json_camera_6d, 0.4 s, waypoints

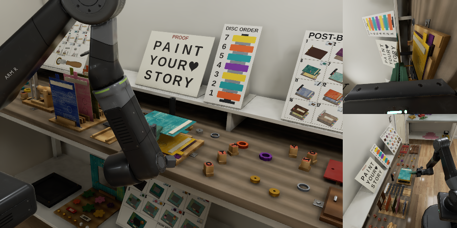R -39 49 908, 31 -35 88, -2 93 37, 1. Base. Camera 462, 2 -93 -37
{"arm": {"position": [-0.039, 0.049, 0.908], "rotation": [0.949, 0.133, -0.285, -0.019, 0.928, 0.372], "gripper": 0.001}, "base": [0.000, 0.000, 0.000]}

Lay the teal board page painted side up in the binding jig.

{"arm": {"position": [-0.038, 0.059, 0.913], "rotation": [0.948, 0.137, -0.287, -0.022, 0.928, 0.372], "gripper": 0.000}, "base": [0.000, 0.000, 0.000]}
